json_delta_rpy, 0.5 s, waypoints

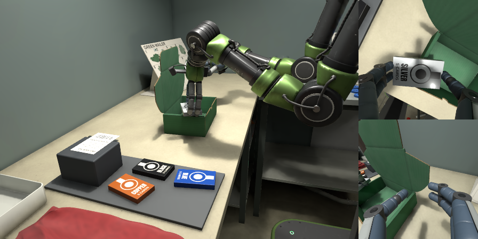R 607 -193 153, 75 56 -34, 60 -80 0, 40, tips 0 -29 146, 12 28 147, -12 28 147. L 544 88 112, 12 7 -99, 43 -90 -1, 93, tips 0 54 145, 12 -56 147, -12 -56 146. Base. Camera 294 880 393, 32 -87 -37, -94 -33 -4

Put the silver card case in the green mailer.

{"right": {"position": {"x": 0.1, "y": -0.3, "z": -0.1}, "rotation": {"roll": -0.1, "pitch": -0.1, "yaw": 0.0}, "thumb": {"thumb_x": 0.0, "thumb_y": -0.6, "thumb_z": 0.1}, "index": {"index_x": 0.0, "index_y": -0.3, "index_z": -0.1}, "middle": {"middle_x": 0.0, "middle_y": 0.4, "middle_z": -0.2}}, "left": {"position": {"x": 22.4, "y": -106.7, "z": -19.6}, "rotation": {"roll": -0.1, "pitch": 0.1, "yaw": -21.6}, "grip": 0.62, "thumb": {"thumb_x": 0.0, "thumb_y": -13.3, "thumb_z": 1.0}, "index": {"index_x": 0.0, "index_y": 11.7, "index_z": 0.9}, "middle": {"middle_x": 0.0, "middle_y": 13.6, "middle_z": 0.9}}}
